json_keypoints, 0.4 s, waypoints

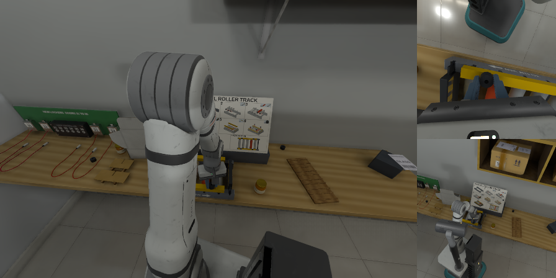R 83 -337 90, 0 0 -100, 85 53 0, 28. Base. Head -70 39. Camera -48 69 698, 26 -73 -63, -94 -34 0
{"arm": {"points": [82.9, -337.0, 209.9, 62.3, -349.6, 89.9, 103.2, -324.3, 89.8]}, "base": [0.0, 0.0, 0.000], "head": [-1.226, 0.677]}

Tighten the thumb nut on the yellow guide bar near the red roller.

{"arm": {"points": [82.8, -336.0, 210.1, 62.0, -329.7, 90.0, 103.7, -344.2, 90.2]}, "base": [0.0, 0.0, -0.001], "head": [-1.224, 0.677]}
